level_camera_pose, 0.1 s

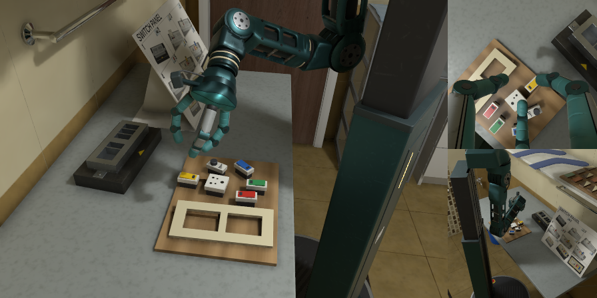R -52 429 605, -36 90 -26, -11 24 97, 48, tips 0 -33 152, 28 16 152, -28 16 152. Base. Camera 572, 1 59 81, 100 -2 0
R487607401464590474489524597048t500500500i500500500m500500500 B500500500

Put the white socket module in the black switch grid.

R496615402481597485482512598052t500499500i502501500m498501500
